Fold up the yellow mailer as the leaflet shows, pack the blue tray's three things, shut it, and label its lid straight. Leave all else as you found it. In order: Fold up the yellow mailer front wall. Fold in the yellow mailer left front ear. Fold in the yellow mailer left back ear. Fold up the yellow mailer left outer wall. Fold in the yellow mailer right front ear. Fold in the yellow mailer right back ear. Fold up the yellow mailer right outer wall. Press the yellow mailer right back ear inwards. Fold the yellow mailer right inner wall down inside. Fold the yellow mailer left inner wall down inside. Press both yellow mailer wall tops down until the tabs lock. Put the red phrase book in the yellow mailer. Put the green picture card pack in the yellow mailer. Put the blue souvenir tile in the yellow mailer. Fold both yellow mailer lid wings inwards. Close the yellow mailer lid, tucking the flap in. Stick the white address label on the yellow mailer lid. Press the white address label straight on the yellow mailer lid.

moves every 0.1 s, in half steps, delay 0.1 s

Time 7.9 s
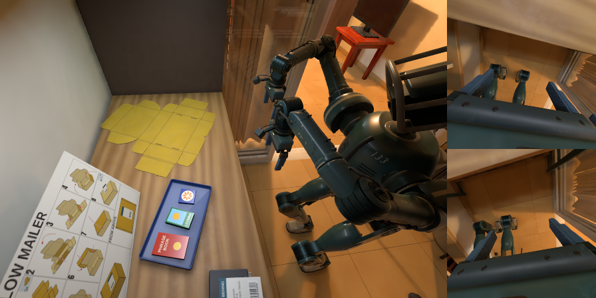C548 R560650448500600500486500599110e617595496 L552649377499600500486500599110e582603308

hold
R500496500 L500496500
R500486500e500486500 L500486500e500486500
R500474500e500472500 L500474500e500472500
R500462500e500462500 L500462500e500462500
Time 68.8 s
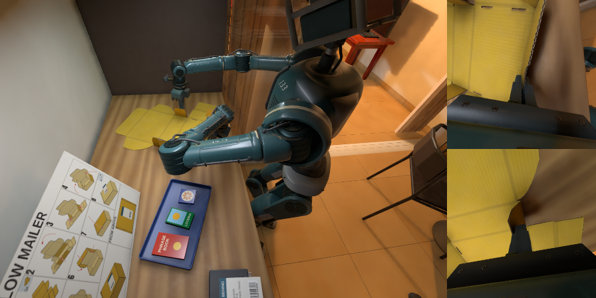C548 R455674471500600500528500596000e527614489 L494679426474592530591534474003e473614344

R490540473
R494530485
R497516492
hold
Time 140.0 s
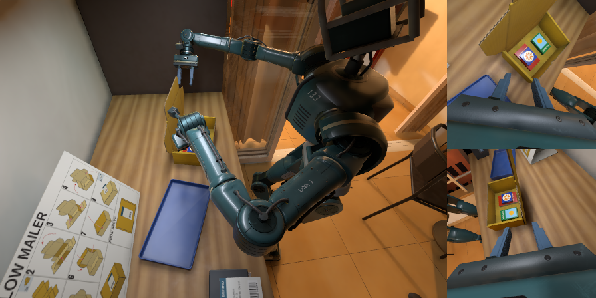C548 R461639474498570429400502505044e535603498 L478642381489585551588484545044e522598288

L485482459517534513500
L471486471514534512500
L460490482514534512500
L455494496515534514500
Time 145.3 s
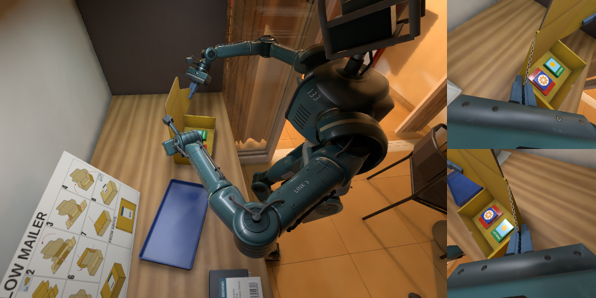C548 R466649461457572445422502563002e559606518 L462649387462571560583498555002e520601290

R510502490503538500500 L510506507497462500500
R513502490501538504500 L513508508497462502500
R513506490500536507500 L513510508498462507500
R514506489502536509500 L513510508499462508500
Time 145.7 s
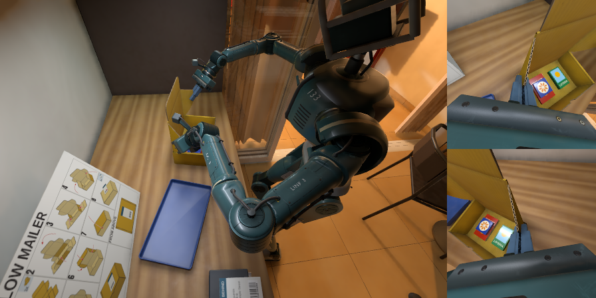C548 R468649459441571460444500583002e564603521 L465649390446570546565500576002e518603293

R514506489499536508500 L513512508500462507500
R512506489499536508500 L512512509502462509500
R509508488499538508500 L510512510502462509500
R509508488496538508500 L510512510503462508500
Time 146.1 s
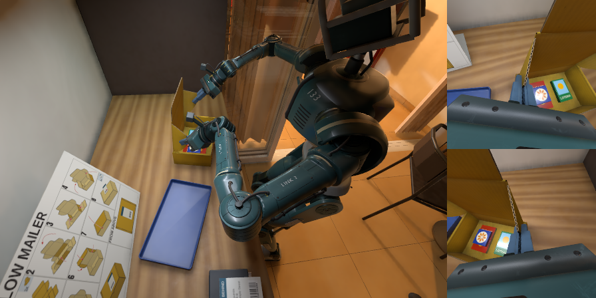C548 R472650456427564478468497595002e565607521 L468650392429564530542503591002e514609300

R507508490496536508500 L509512508504462509500
R504508489494536509500 L507512510504462509500
R504508489494538509500 L507514510506462508500
R503508490493536508500e463528467 L504514509506462508500e489526566
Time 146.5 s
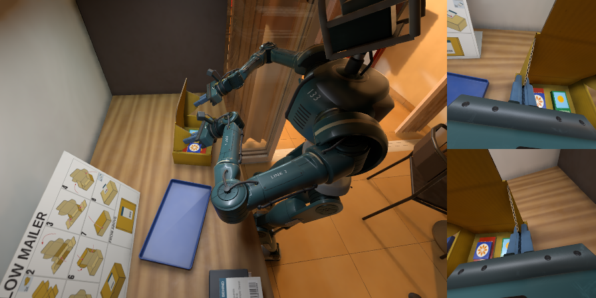C548 R474651453418557497495498600002e561615517 L471651395418557512515501599002e510616313

R501506492493532508500 L503512508506466508500
R502504496495522504500 L502512503504478505500
R500502500 L500510497500488500500
R500502503499504498500 L499508496
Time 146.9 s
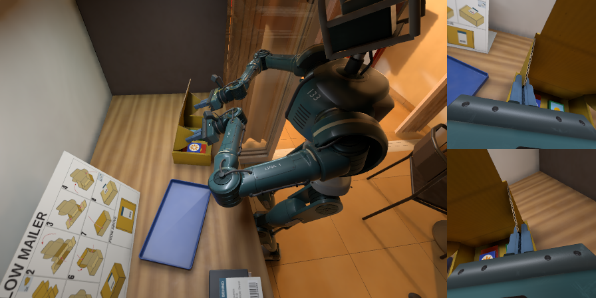C548 R475652451415551513517503599002e554621511 L472652398414551496494496600002e509620325

L499508496499496498500
hold
hold
R505512504501504514500 L508518494500496513500
R514520505501504529500 L515526494500496530500
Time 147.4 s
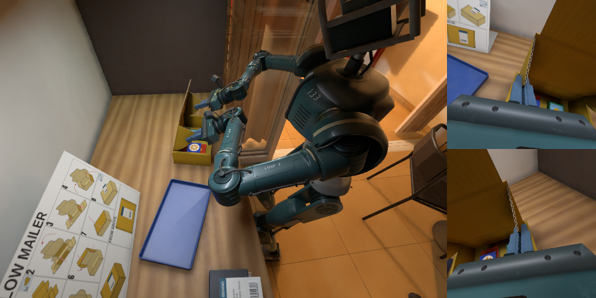C548 R475652450415551513517503598002e554621511 L472652398414551496493496600002e508621325

R518524504502502536500 L517530493502496536500
R515524504502502533500 L515532494501496534500e509528518
R512526503501502534500e518534491 L514532492501496534500e509528523
R511526504501502532500e514530492 L511532492501494532522e511530522
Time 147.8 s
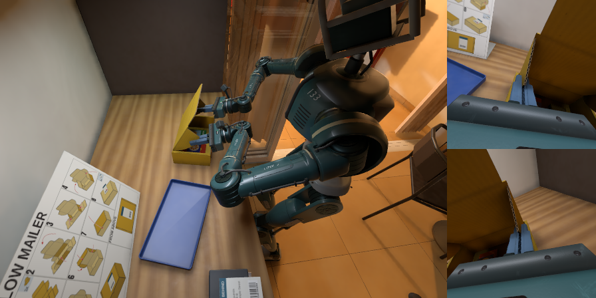C548 R478657450404526514516507598002e560630511 L476657398404526497495493600002e510626328

R508516507507494520500 L507522492500494520500
R503506508512486506500 L506510495
R502502509514482499500 L528500497497502500500
R500502507514484499500 L550498493492508499500e514522485
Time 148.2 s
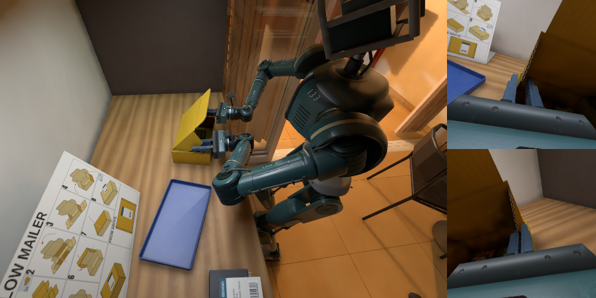C548 R480660451401510510510504599002e564632512 L478661397401510496495491599023e512630331

R501500504 L560496490490510500500e524538475
R501500502503498500500 L557494486493508500536e529542469
L532490456494504499500e534532435
L507486425495502496500e541518400
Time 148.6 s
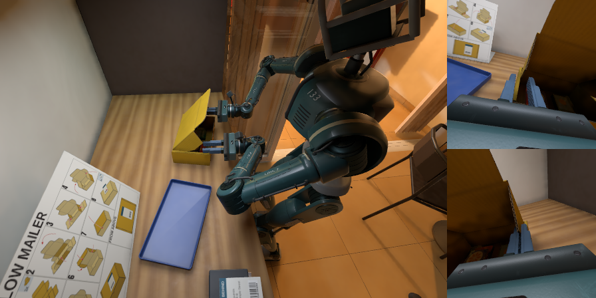C548 R480660453401511503503497600002e566629514 L490659395401511502501497600029e516637326

L495486422487504490500e540502396
L488486440479506481500e524480415
L478484454477508475500e506458434
L470480460477508472500e497444445
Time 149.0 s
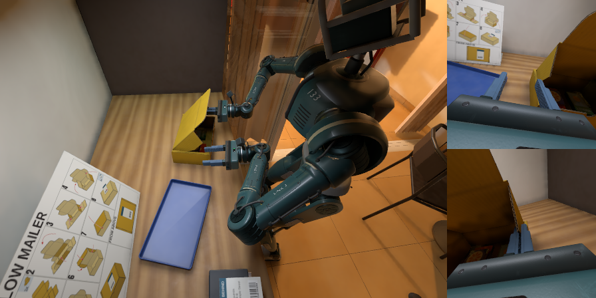C548 R480660453401511503503497600002e566628514 L489656380402519504505506600060e523637306

L463478470477510472500
L457478479479510471500
L455478486481512471500
L456478490481514471500
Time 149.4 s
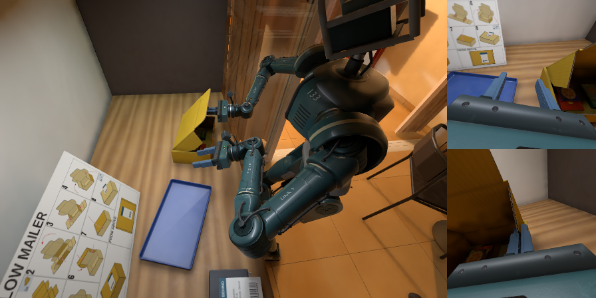C548 R480660453401511503503497600002e566629514 L482652373409540505515522596060e523625296

L457478492484516472500
L460478492485516473500e496446481
L476486495493510483500
L493496498498504494500
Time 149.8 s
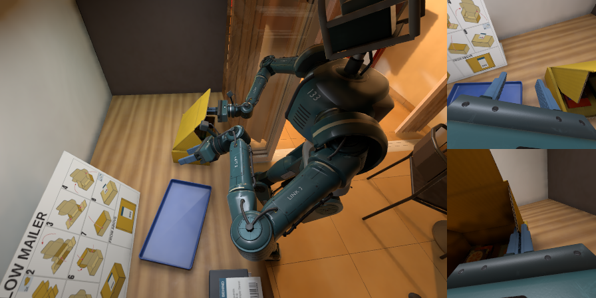C548 R480660453401511503503497600002e566629514 L472647371420559509531529590060e522613291

hold
hold
L484490499494508489500
L470480500486518478500
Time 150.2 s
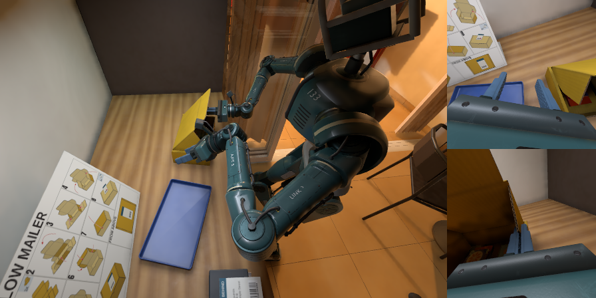C548 R480660453401511503503497600002e566628514 L471647371421561510534529589060e522612290

L470470507487522475500
L479466515487524475500
L487466520487524475500
L495466524488526477500
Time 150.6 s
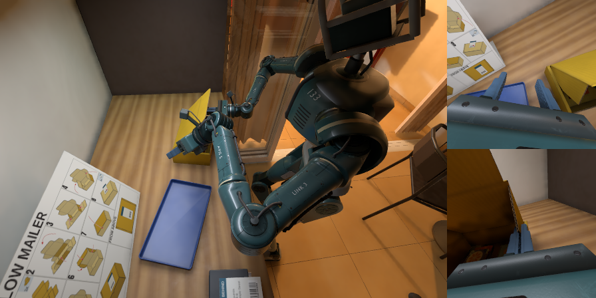C548 R480660453401511503503497600002e566629514 L465641372435575514552531580060e519604292

L502470526488526477500
L503474528487526480500
L504476529487528480500
Re501500502 L507480530487528480500e480472537
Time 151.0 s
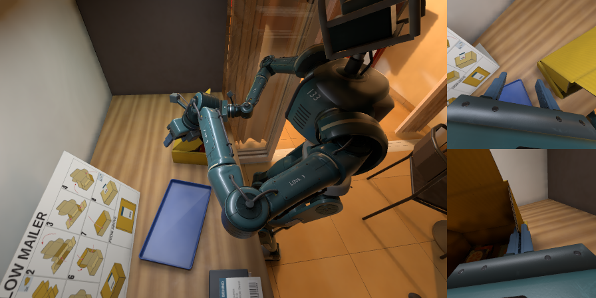C548 R480660453401511503503497600002e566629514 L464634378451586517571527565060e515598297

L510482530487528480500
L513484530487528482500
L511488532487530482500
L511490532487530482500
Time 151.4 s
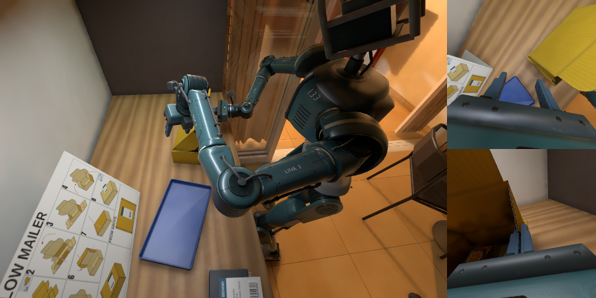C548 R480660453401511503503497600002e566629514 L466630384469594516587521545060e510593306

L513492530487528482500
L513492530487528485500
L511494532487530485500
L510496530485530483500
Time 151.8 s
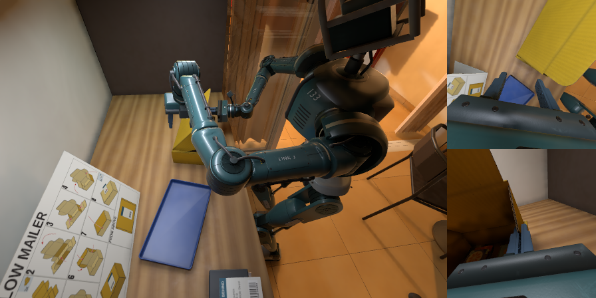C548 R480660453401511503503497600002e566629514 L469628391484598512597513523060e507590317

L510496530485530483500
L511498534488528487500
L515502554490518493500
L520506575495510496500
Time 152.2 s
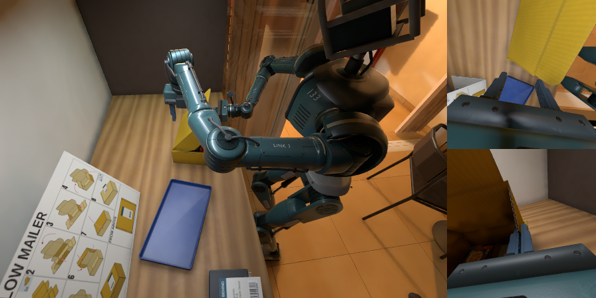C548 R480660453401511503503497600002e566629514 L471627398498600503600502500060e504588330

L523510588e501492582
L521512586500500500500
L513508555
L504506522500500500500
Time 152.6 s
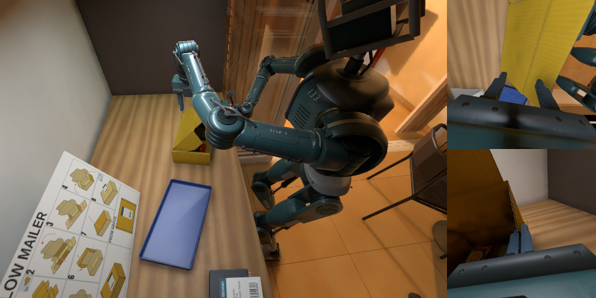C548 R480660453401511503503497600002e566629514 L476629416500600500600500495060e504587347

hold
L500500500
hold
hold
L509508506
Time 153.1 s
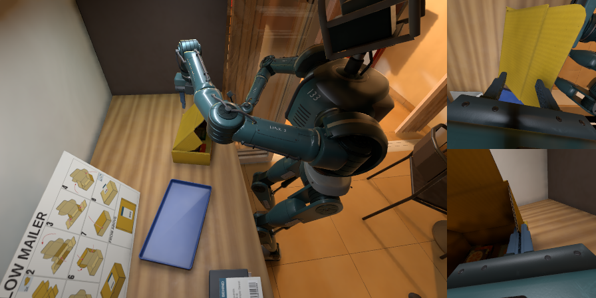C548 R480660453401511503503497600002e566629514 L476630418500600500600500495060e505587350

L517518510
L520526507
L520532503
L521536502
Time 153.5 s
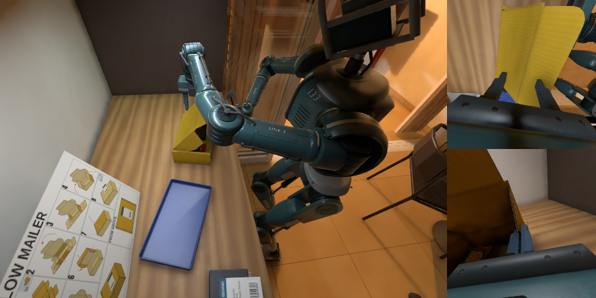C548 R480660453400509503503497600002e566629514 L480633419500600500600500495060e505589350

L521536502500500500497
L516536501
L508538501500500503496
R499498498500500497500 L500542500500500507500
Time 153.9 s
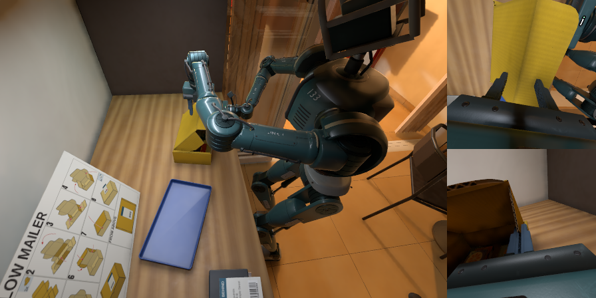C548 R480660453400509503503498600002e566629514 L483639420500600500600500495053e504593348

L490542500501500512491
L484536502501500519500
L476528501502498526486
L477522499502498526500e499496488
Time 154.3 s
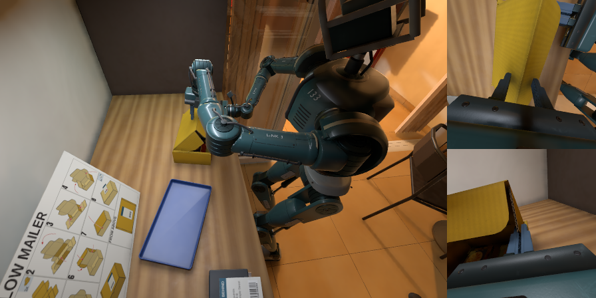C548 R480660453401510503503498600002e566629514 L481645420489599501599511495040e504595346

L484520499500500520500
L489518498500500513500
hold
hold
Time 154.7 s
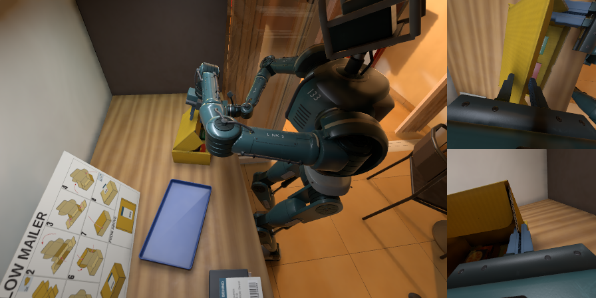C548 R480660453401510503503498600002e566629514 L479647420476597502597524495031e504594345

L496510498
hold
hold
R499500498500498500522
hold
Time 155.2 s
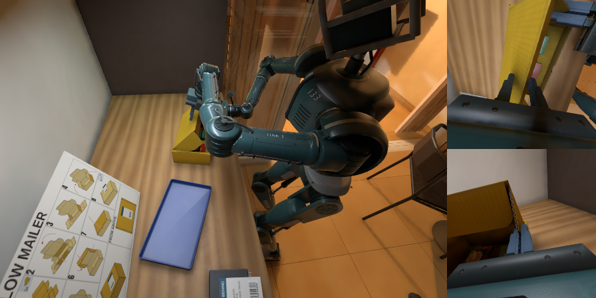C548 R480660453401510503503498600002e566629514 L478647420476597502597524495031e504594345

R500500500500500500500
hold
hold
hold
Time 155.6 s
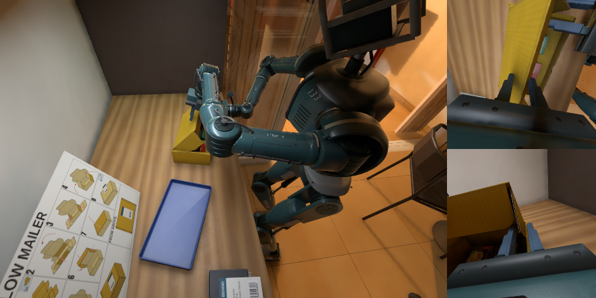C548 R480660452401510503502498600024e566629514 L479647420476597502597524495031e504594345

R517500500500502500500
R552496496497504500500
R575494494496504501500e527504510
R574494495497504500500e524502509
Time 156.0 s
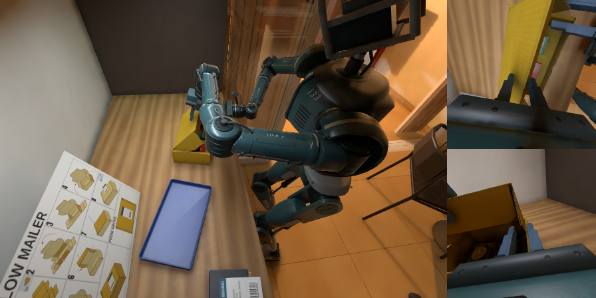C548 R488659452401510504504499600024e568629515 L479647420476597502597524495031e504594345

R559494509
R537496540500500500500
R517498567 L500512497499500508500
R507498584 L510526497499498523500
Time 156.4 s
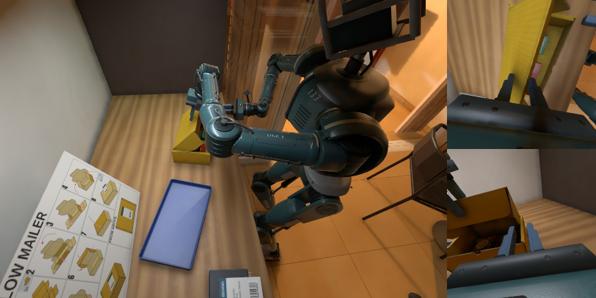C548 R499658457401511505505500600024e576627519 L479647420475597502597525495031e504594345

R497500577502498493503 L518536497501498534500
R481500551509494481500 L519542496501500539500
R469498528513490470500 L516544495501500539500
R464498519513488468500 L514544495500498537500
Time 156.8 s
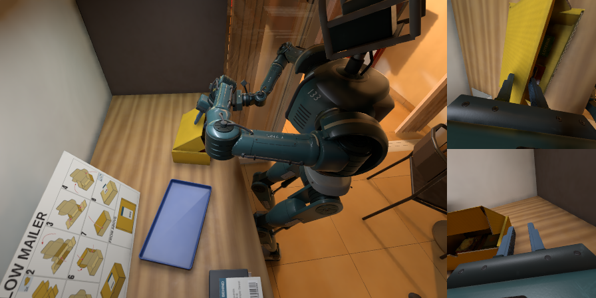C548 R497658471402519503502496600027e587615526 L483654420452587503587548495031e504596343

R465498521513488468500 L513544498500500537500
R467498522513488468500 L509546498500500537500
R467500519512488466500 L506536498501500522500
R467500519512488466500 L505518496500500493500
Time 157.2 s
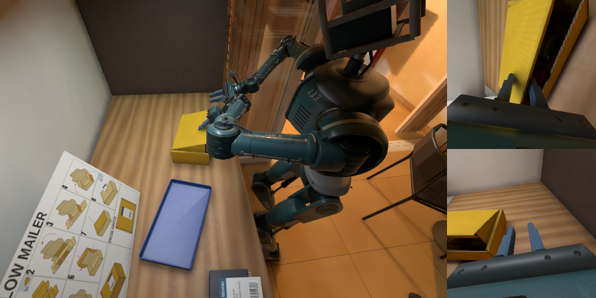C548 R489657476410543497491486599027e588608527 L486663420430571504571570496032e504600348

R466498518513488468500e469472498 L505504496499500471503e499494488
R466500518513488468500 L506500498497498462500
R465500521513488468500 L506498498499498461508
R467500519513490468500 L510500500499500461500
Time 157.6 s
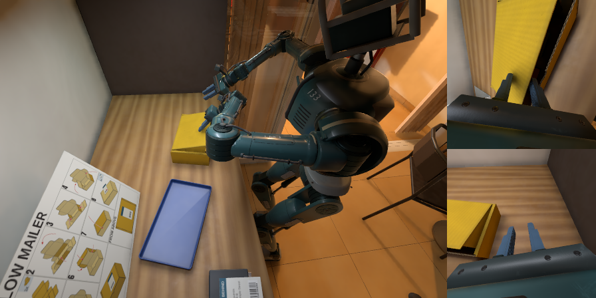C548 R482657480423564495478480596027e582602527 L487663419445584502584555496041e504600346

R469498518512490466500 L513500500499500466513
R467500519512488466500 L517504500499500476500
R469500523513488468500 L517506500500500487520
R475502526513488468500 L517508500
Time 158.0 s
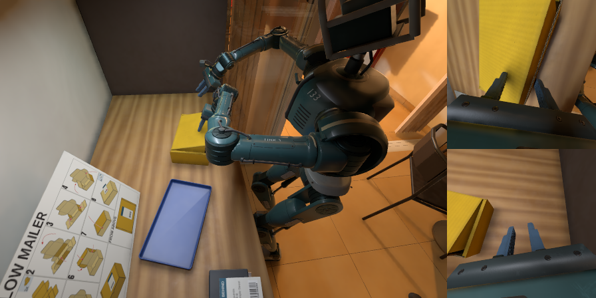C548 R474656485441581497465478591027e571597524 L490663419465593502593535496062e504601344

R483504530513488468500 L514510499499500498509
R492506536513488468500 L510514500
R500506530511490474500 L507518500
R501502514505496486500 L507524500
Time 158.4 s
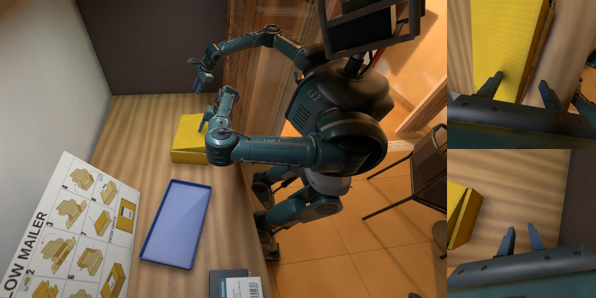C548 R471657492463593501452480585027e561595520 L492665419466594501594535496076e504603344

L507530500e501510502
L506530501e501510502
L503526500e501510502
Re503492500 L502522499
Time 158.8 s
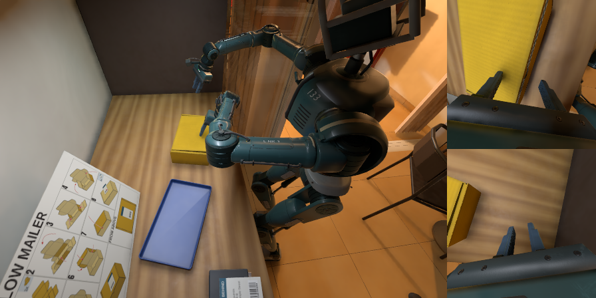C548 R471657493466594502451481585027e559594519 L494671419466594502594535496076e504605344

L500518500
hold
R500502500
hold
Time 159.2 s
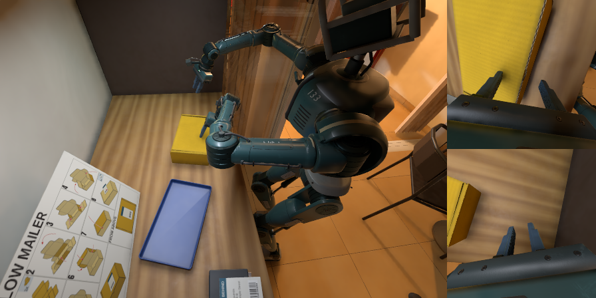C548 R471657493466594502451480585027e559593519 L494673419465593502593536496076e504606345

hold
L507472500
L512442499
L506448498
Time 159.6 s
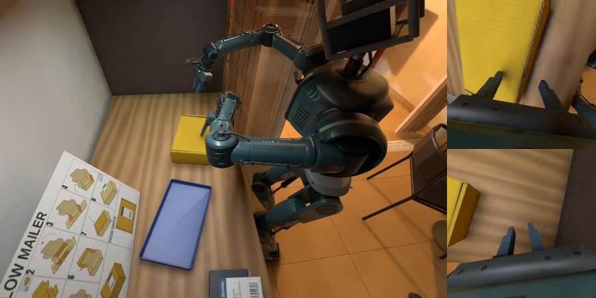C548 R471657493466594502451480585027e559593519 L495669419465594502594535495076e504605345

L502478499
L500494500
hold
hold
hold
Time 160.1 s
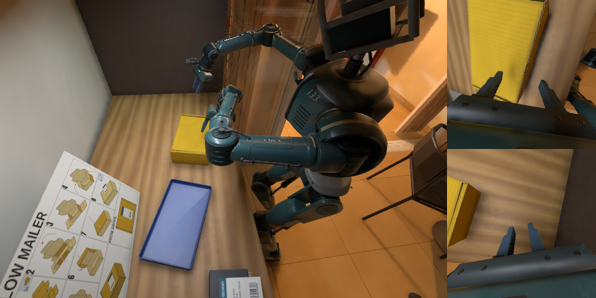C548 R471657493466594502451480585027e559593519 L495664419466594502594534496076e504602344

L498500501
R500500503 L497500502500502500500 B499499502
R500500507 L496500505 B498499504
R502500509500502500500 L495500506500502500500 B496498506
R503500510500504500500 L494500509500504500500 B495497508
